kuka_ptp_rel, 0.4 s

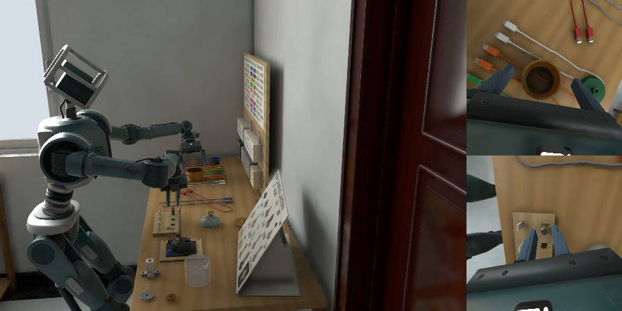R joints 84 18 -96 101 -93 73 -22, 392 27 72, -5 19 -98, 97 26 0, 28. L joints 49 61 -35 53 99 -92 91, 499 489 83, 17 -54 -83, -95 -30 0, 109. Torso joints 372. Base. Camera 440 -1783 805, 11 95 -29, 99 -12 -1

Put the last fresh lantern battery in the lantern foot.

R: PTP_REL {A1 -1.76, A2 -0.24, A3 -1.31, A4 -0.75, A5 -1.89, A6 -1.55, A7 -0.21}
